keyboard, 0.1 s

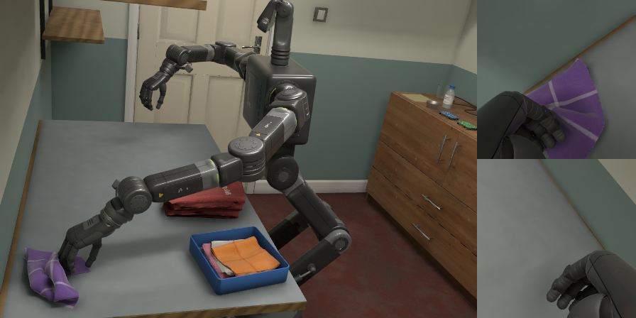R -248 645 1897, 0 100 -1, -72 -1 -69, 20, tips 15 29 125, 21 64 125, 4 64 125, -13 65 121, -27 66 109. L -287 767 1019, -8 100 -3, 93 8 37, 24, tips 15 -27 125, 21 -66 126, 4 -66 125, -13 -67 122, -28 -68 110. Base. Camera 784, 5 40 92, 99 -13 0

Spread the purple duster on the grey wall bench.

L> j1 x6 thumb 0 -3 -1 index 0 3 -1 ring 0 3 0 little 0 3 0
